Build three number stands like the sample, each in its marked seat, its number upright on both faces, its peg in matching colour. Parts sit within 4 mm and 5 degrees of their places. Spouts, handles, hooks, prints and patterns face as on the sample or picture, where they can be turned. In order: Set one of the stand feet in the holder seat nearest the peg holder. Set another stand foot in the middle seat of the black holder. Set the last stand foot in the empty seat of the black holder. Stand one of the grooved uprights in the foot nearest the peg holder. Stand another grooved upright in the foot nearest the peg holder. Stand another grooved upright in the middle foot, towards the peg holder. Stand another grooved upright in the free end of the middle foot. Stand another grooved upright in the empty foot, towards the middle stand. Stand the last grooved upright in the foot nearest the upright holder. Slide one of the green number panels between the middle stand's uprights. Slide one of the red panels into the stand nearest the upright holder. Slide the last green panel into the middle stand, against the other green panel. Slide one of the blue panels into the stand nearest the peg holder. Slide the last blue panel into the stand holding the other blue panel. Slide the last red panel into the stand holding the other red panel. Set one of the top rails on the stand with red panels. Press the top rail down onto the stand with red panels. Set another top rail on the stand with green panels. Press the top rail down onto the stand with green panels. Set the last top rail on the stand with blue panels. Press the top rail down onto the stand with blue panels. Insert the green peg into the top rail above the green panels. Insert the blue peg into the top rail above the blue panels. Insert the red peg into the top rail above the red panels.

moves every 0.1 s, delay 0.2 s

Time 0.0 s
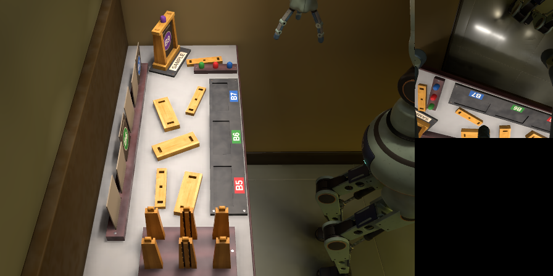C549 R571708553500600500488500401142t500418647i571541647m429541647e626611494

hold
B504500501
B513499504
B526498508
B539497511
B549496514
B557496517
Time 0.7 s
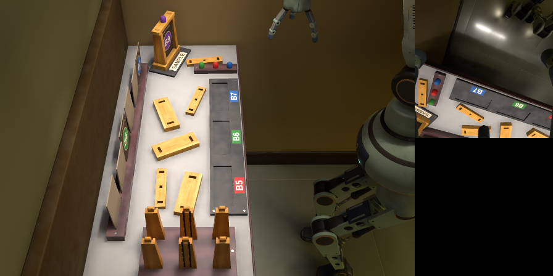C549 R564708553499600500490500401142t500418647i571541647m429541647e620611494

B561496519
B563496519
B562496518
B559497517
B551497515
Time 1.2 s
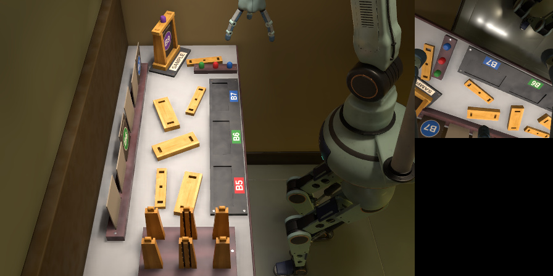C549 R527708553500600500496500400142t500418647i571541647m429541647e590610498

B543497513
B531498510
B518499506
hold
hold
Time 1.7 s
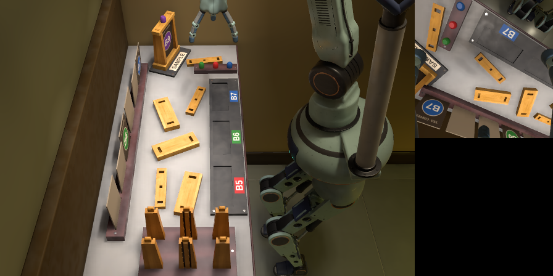C549 R500709552500600500501500400142t500418647i571541647m429541647e563611500

hold
hold
hold
hold
hold
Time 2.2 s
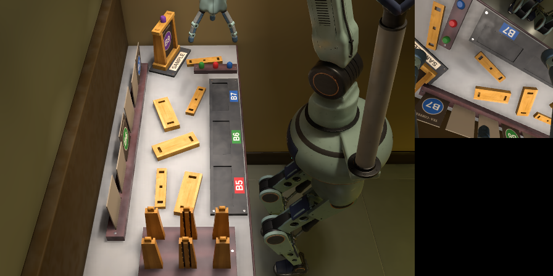C549 R500708551500600500501500400142t500418647i571541647m429541647e562611500

R498503498500502500500t500502500i498499500m502499500
R494508495500505500500t500512500i490494500m510494500
R487517490500510500500i490494500m510494500
R480526484500516500500t500510499i491495499m509495499
R472536477500523500500t500506499i491495499m509495499
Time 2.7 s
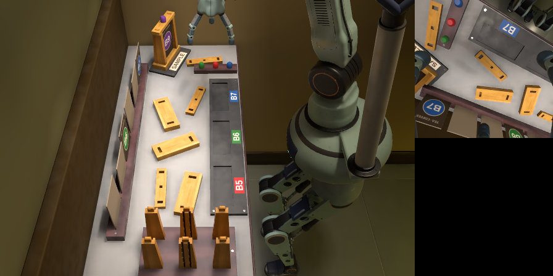C549 R498711550500600500496500400132t500426647i564537647m436537647e561611500

R466542473500527500500t500505500i490495500m510495500
R461547469500531501500t500505500i490494500m510494500
R460548468500532501500t500507500i495497500m505497500
R460547468500532501500t500508500i496497500m504497500
R461546469500532501500i499500500m501500500
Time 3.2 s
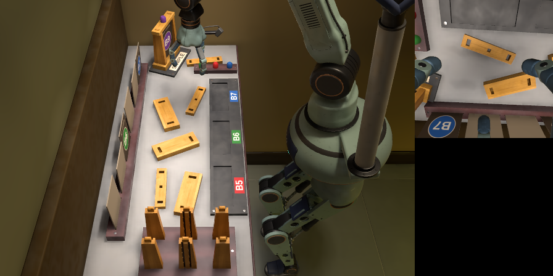C549 R481732536500600500450501413102t500437646i549529647m451529647e546617504

R462547469500531501500t500504501i488493500m512493500
R465543472500528501500t500501500i499499500m501499500
R471536478499523501500t500501500i498499500m502499500
R479527484499517501500t500502500i504502500m496503500
R488517490500510501500t500502500m497502500
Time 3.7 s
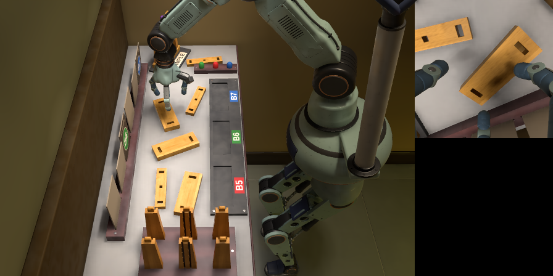C549 R461757520501600501412501452088t500444647i543525647m457525647e524633503

R494508495500505501500
Ri501501500
hold
hold
R500500500
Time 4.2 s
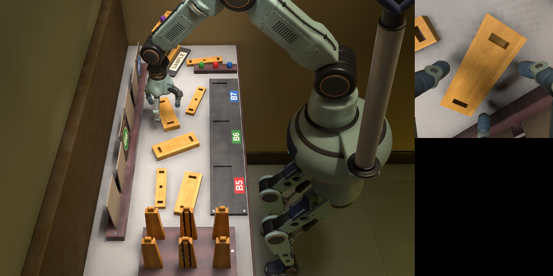C549 R456763516500600500406500465091t500446647i546526647m454527647e518639502

R500501500
R500506500
R499511500
R499513500500500501500
R500513500
hold
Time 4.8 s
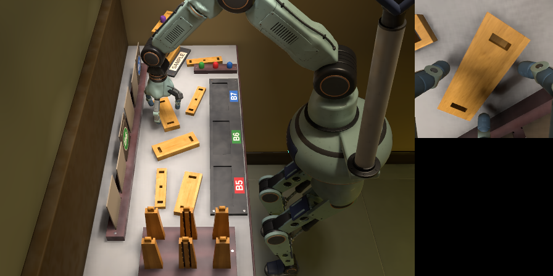C549 R456766516500600500406500465091t500446647i546527647m454527647e517641502

R500502500
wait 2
Rt500506500i495497500m505497500
Rt500512500i490494500m510494500
Rt500512500i490494500m510494500
Rt500501500i499499500m501499500
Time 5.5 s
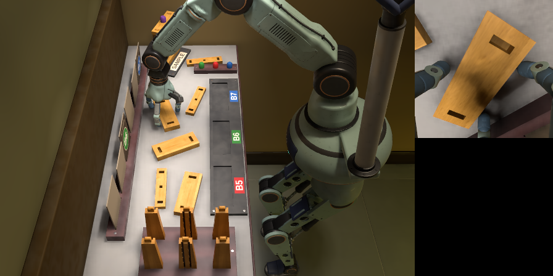C549 R456769516499600500406499465089t500448647i545526647m454527647e515642502

Rt500502499i497497499m503497499
Rt500506499i494495499m505495499
R500499500i495495499
R502494501t500510499i494494499m507494499
R506489503501501500500
R515484507501503500500m504494499
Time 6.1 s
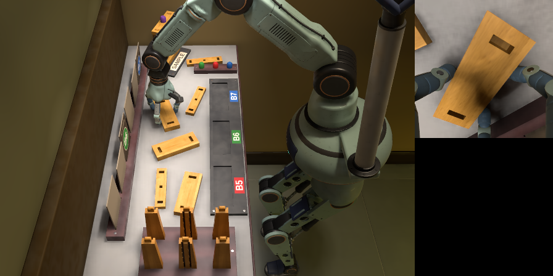C549 R456769516499600500406499465071t500454647i536522646m463522646e515642502

R526482512500505499500i496494499m502494499
R538487518500508500500
R547494523500510500500i497493499m502493499
R552499525500511499500
R553500526500511499500
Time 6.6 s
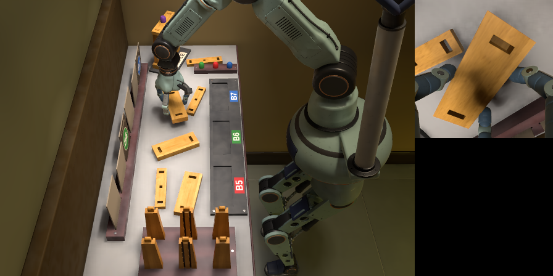C549 R467762521499600501404499472069t500454647i534522646m465522646e523634504

R551500525500511500500i499493499m501494499
R550500524500510500500
R542501520500508499500
R532503516500507499500
R519505510
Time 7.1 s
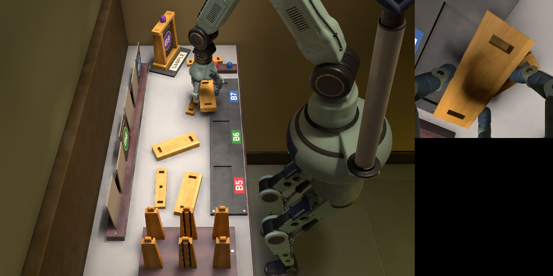C549 R495761535498600500400498491069t500454647i535521646m465521646e536625510

R509507505501502499500
R503506502
hold
R500501500
hold
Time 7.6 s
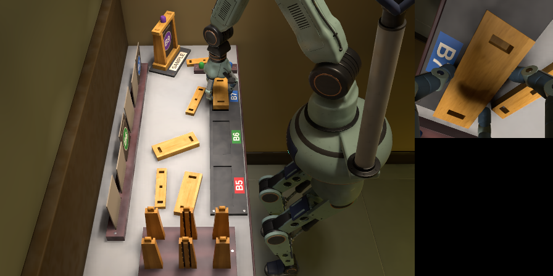C549 R504764540499600501400499499069t500454647i535521646m465521646e538625513

hold
hold
R500500500499500500500
R499501499
R499504500
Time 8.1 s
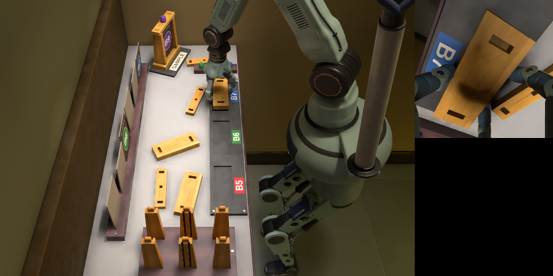C549 R504764540499600501400499498069t500454647i535521646m465521646e537625513

R500506500
R500506500
R500505500
hold
hold
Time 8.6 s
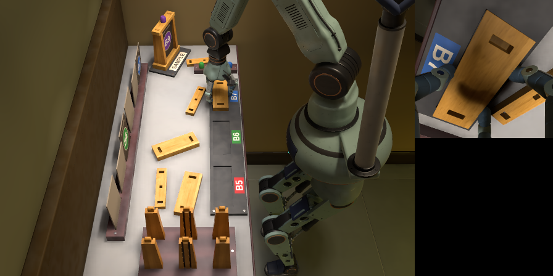C549 R504767540500600500400500499069t500454647i535521646m465521646e536626514

R500501500t500507499i499495500m501496500
Rt500502500i500498500m500498500
Rt500499500i501501500m499500500
R500500500t500497500i503502500m497502500
R500494499t500495500i505502500m495502500
R499487498500501500500t500491500i512506500m488506500
R495481492500505500500t500495499i510504500m491504500
R490479484500510500500i506503500m494503500
R482485471500516500500t500501500
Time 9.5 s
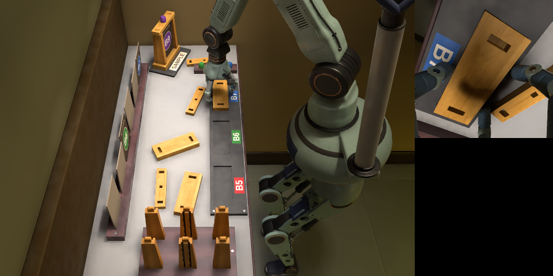C549 R504764539499600500400499499082t500447647i540524646m460524646e537625513

R474493459500523500500
R469499451499528500500
R467500448499530500500
R466500446499531500500
R466500445499531500500
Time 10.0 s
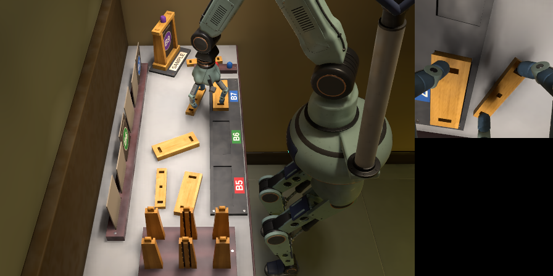C549 R493758522500600501406499533091t500446647i546527646m454527646e537622503

R466500446499531500500
R467502449500529501500
R472507456500525501500
R478511464499521500500
R485512477499514500500
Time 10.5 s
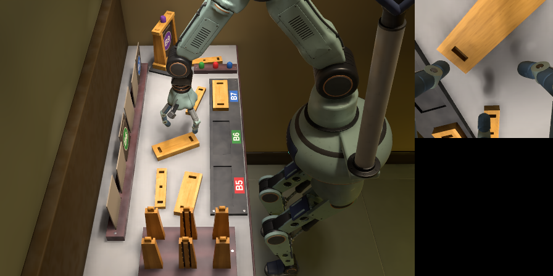C549 R475758493500600501438499578091t500446647i546527646m454527646e529627491

R492510489499507501500
R497505496
hold
R500500500
R500500500500500500500
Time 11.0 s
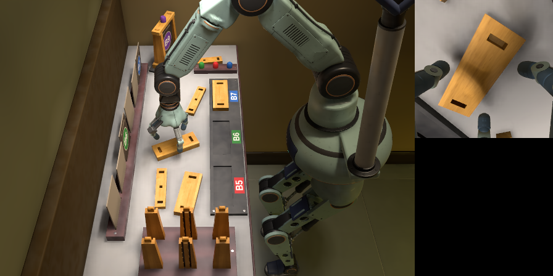C549 R468763482500600500457500590091t500446647i546527646m454527646e523633486

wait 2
R502506501
R503511501
R502513501
R500512500
R500507500
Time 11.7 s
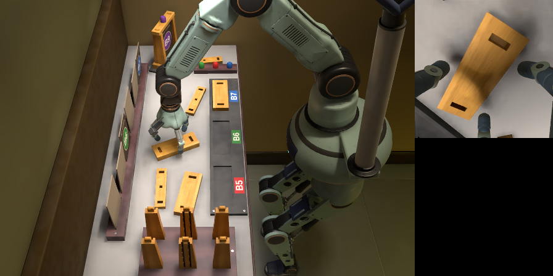C549 R469766482500600500457500590091t500446647i546527646m454527646e522634486

hold
hold
R500500500t500506500i495497500m505496500
Rt500512500i489494500m511493500
Rt500512500i490494500
Rt500501500i499499500m502499500
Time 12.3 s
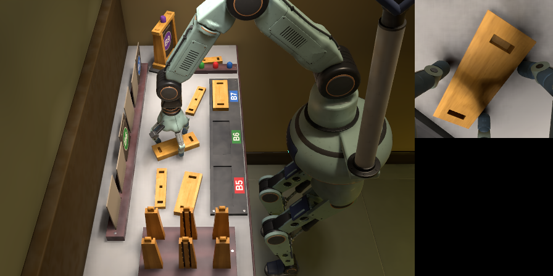C549 R469769482500600500457500590089t500447647i545526646m455526646e520635486

Rt500502499i498497499m502498499
Rt500506499i495495499m505495499
R500499500
R502493500500498500500t500509499i493495499m506494499
R506487501500495500500t500510498i495495499
R516483504500486500500i496494499
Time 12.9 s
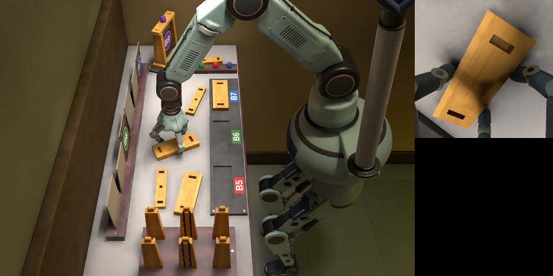C549 R469768482500600500456500590070t500454647i536522646m464522646e520635486

R526483506500476500500t500509499i498494500m503494500
R537489508500467500500
R543496509500461500500
R547499510500457499500i498493499m502493499
R546500510500458499500
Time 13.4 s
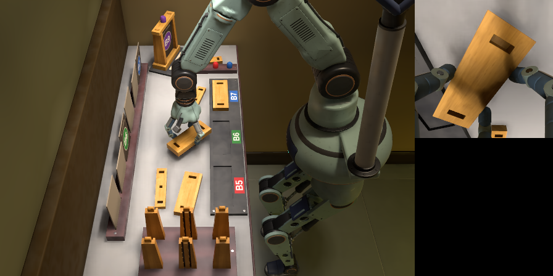C549 R482761485499600500424499565068t500454647i534522646m466521646e529627487

R541501509500463500500
R532502507500470500500
R520505504500481499500i499494499m501493499
R509507502501491499500
R503506501501497499500
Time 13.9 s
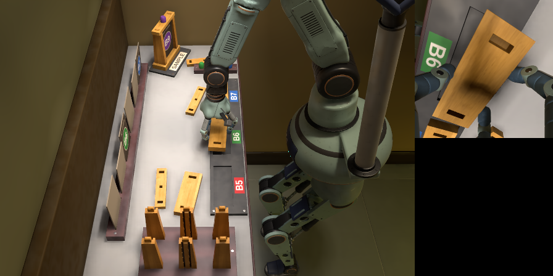C549 R503762490499600500400499504068t500454647i534521646m466521646e539620489

R501503500
R500501500
hold
hold
R500501499499499500500
R500502499499499501500
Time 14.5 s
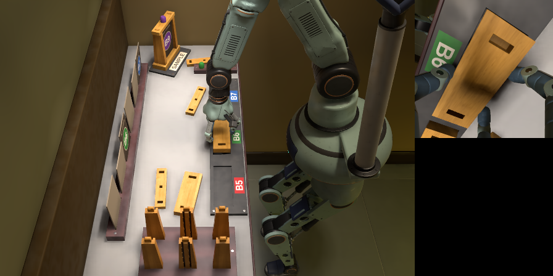C549 R504764490500600500400500499069t500453647i534521646m465520646e538621489

R501504500
R500505500
R500506500
R500505500
hold
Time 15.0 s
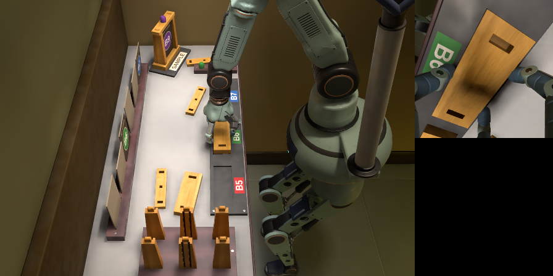C549 R504766490499600500400499498069t500453647i534521646m465520646e536622490

hold
R500502500t500507499i499496499m501496499
Rt500502500i500498500m500498500
Rt500499500i501500500m499500500
R500500499t500497500i503502500m497501500
R500495499t500495500i505502500m495502500
R500489499t500490500i513506500m487507500
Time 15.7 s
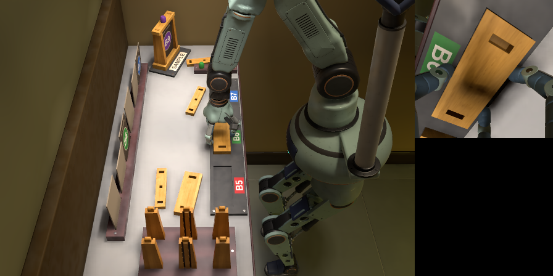C549 R504767490499600500400499498070t500452647i535521646m465521646e535622490

R497482493t500494500i510505501m490506501
R493479485500501500500t500499500
R488484472500503500500i502501500m498501500
R482492461500504500500t500502500
R478498452500505499500
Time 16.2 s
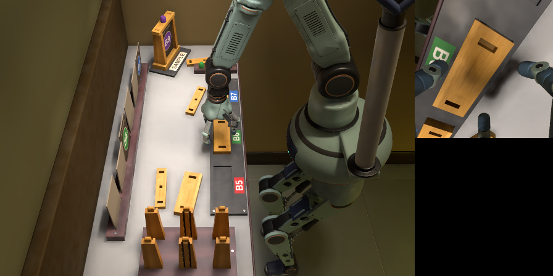C549 R502759485499600500400499500093t500445647i546527647m453527647e541619488

R476500447500506499500
R476500446499505500500
R475500445499505500500
R475500445499506500500
R476502447499506500500
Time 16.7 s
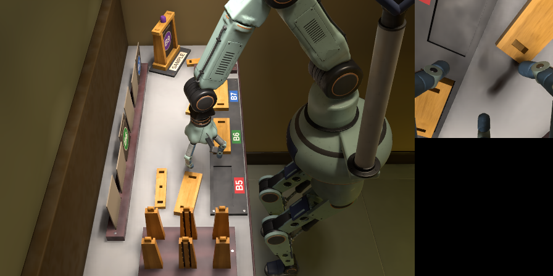C549 R490758458499600500400499509092t500446647i547527647m453527647e537622477

R480507455499504500500
R485511466499503500500
R490511479
R495509490500501501500
R498505497
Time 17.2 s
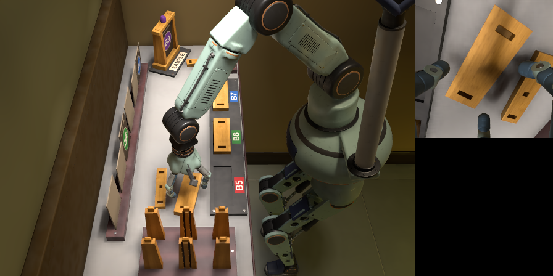C549 R480761434500600500402500517092t500446647i547527647m453527647e529631464

hold
R500500500
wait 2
R501505500
R501510500499501499500
R501512500
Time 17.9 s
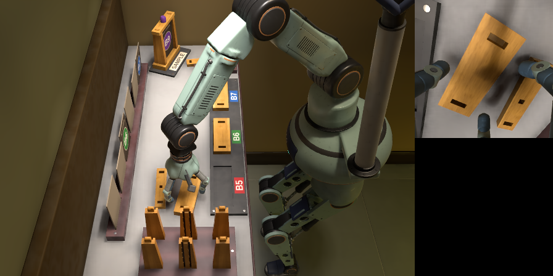C549 R479763432499600500402499518092t500446647i547527647m453527647e527634462

R500511500500500500500
R500508500
hold
hold
hold
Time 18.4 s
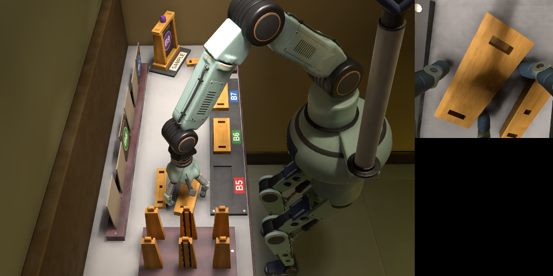C549 R479769432500600500402500519092t500446647i547527647m453527647e525637461

Rt500511500i490494500m510494500
hold
Rt500511500i490494500m510494500
Rt500501500i498499500m502499500
Rt500504499i496496499m504496499
Rt500506499i495495499m505495499
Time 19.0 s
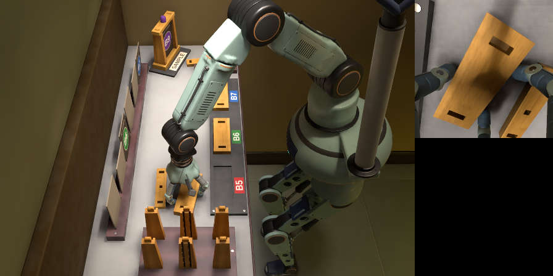C549 R479769432500600500402500519074t500454647i538523647m462523647e525637461

R500496500t500510498i493494498m507494498
R500490500i494494499m506494499
R505484501500499500500i494495499m506495499
R513482504500497500500t500509499i495494499
R525486507500495500500
R539493510500492500500i497494499m502494499
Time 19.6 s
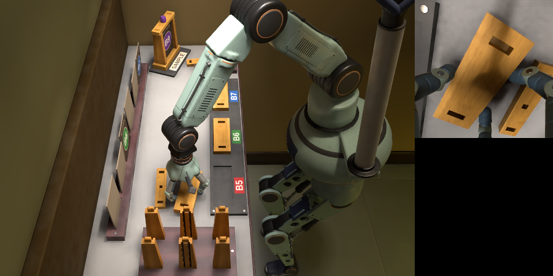C549 R480765433500600500402500518068t500455647i533522646m466522646e527634462

R545498511500490500500
R545501511500490500500
R534504509500493500500i498493499m502493499
R519507506500496500500
R508507502
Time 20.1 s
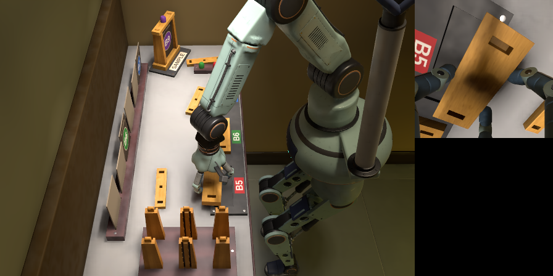C549 R500761438499600499400499503066t500454647i532522646m467522646e537624466

R503505500501499499500
R501502500
Ri499493499m501493499
hold
hold
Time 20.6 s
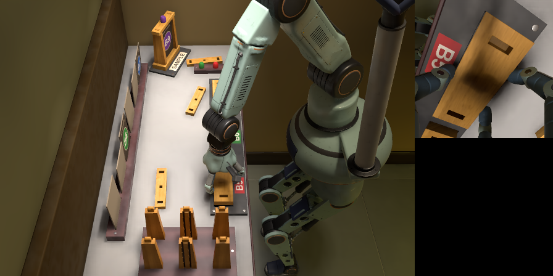C549 R505764439499600500400499499067t500454647i532521646m467521646e538624465

R500501500499500500500
R500502500
R500504500
R500505500i500493500m500493500
R500506500
R500505500
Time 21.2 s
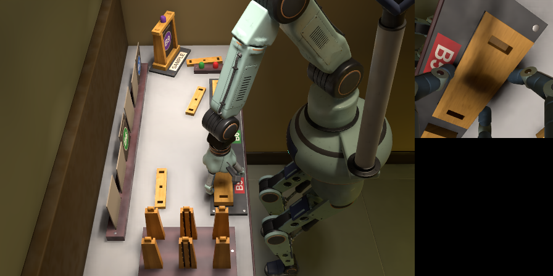C549 R505765439499600499400499499067t500454647i533521646m467521646e537625465

R500503500i496496499m504496499
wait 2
R500501500t500505499i499497499m501497499
Rt500499500i501499500m499499500
Rt500497500i503501500m497501500
R500499500t500496500i505502500m495502500
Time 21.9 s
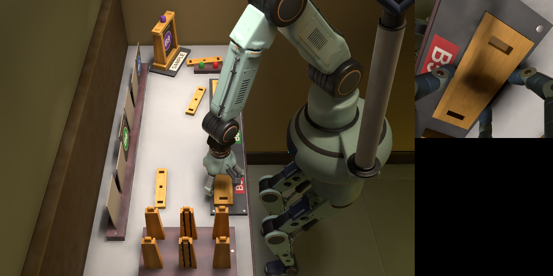C549 R505767439500600499400500499067t500453647i532522646m468522646e536626464

R500494500t500490500i514506501m487506501
R500488500t500492500m488505501
R500487500t500498500i509503500
R500489500
R500494500
Rm499500500
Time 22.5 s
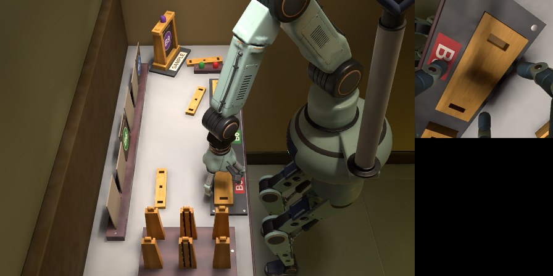C549 R505763439499600499400499499092t500444647i545527647m455527647e538624466

hold
hold
R497494496500504500500t500512500i490494500m510494500
R491487491500509500500
R481474481500519500500t500511500i490494500m510494500
R472462472500529499500t500512500i490494500m510494500
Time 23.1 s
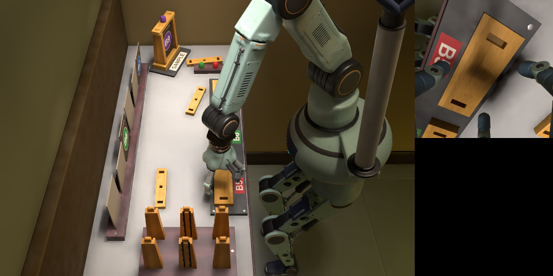C549 R505761439500600499400500501087t500449647i545526647m456526647e540623467

R463453464500537499500t500512500i490494500m511494500
R459451460500541500500t500513500i490494500m511493500
R457450457500544500500t500506500i490494500m506496500
R456453456500545500500t500505500i496498500m505497500
R456463457500544500500t500502500m502499500
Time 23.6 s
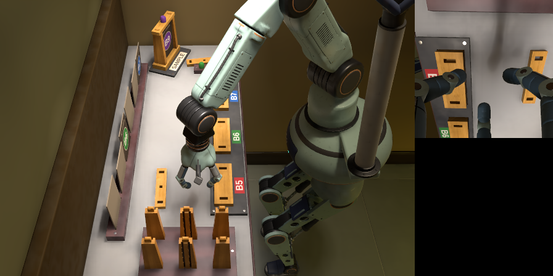C549 R488740423500600500416500554048t500469647i529516647m472516647e542622465

R457474458500543501500t500506498i495497498m507496497
R463489463500538501500t500501500i499500500m502499500
R469499470500531501500i499499500
R480506481500520500500i500500501m499501501
R490508490499510500500
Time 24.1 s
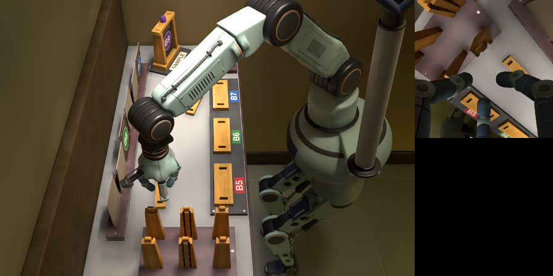C549 R466722401500600500479500598033t500476646i522513646m479512646e532634453

R497505497499504501500
hold
hold
hold
R500506500
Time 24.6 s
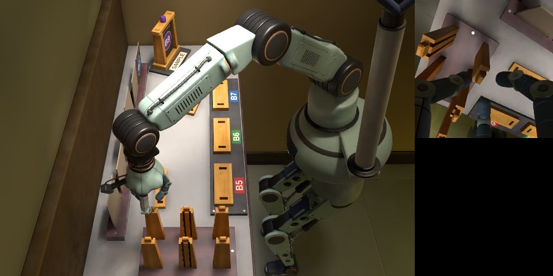C549 R461725395500600500500500600034t500475647i522513647m478513647e527641449

R500512500
R501520500
R501528499500499500500
R501536500
R500539500
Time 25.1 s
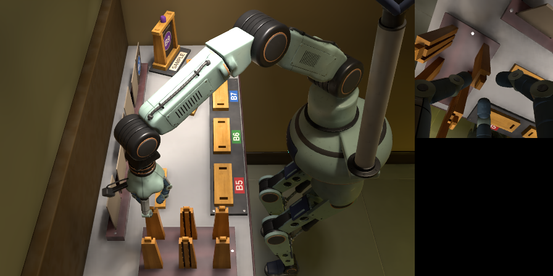C549 R461729395500600500499500600034t500475647i522513647m478513647e526642448

R500536500
R500531500
R500523500
R500514500
R500507500
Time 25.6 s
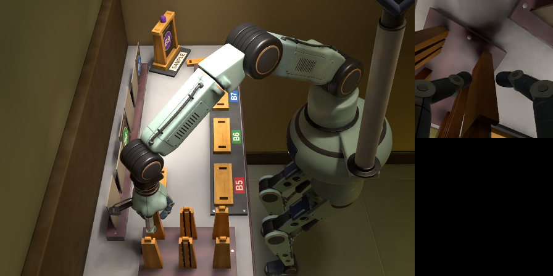C549 R461749395500600500498500600034t500475647i522513647m478513647e523649446

hold
hold
Rt500506500i495497500m505497500
hold
Rt500506500i495497500m505497500
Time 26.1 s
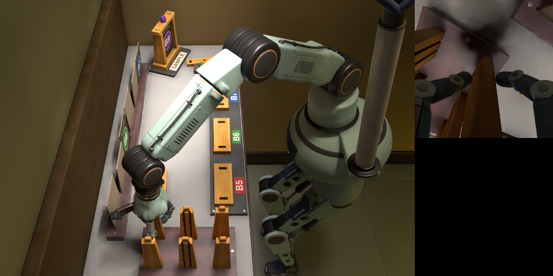C549 R461752395500600500498500600034t500475647i522513647m479513647e522650445

Rt500505500i495497500m505497500
Rt500504498i496497498m504497498
Rt500506497i494496496m506496496
R500499500
R500494500t500508497i495496498m505495498
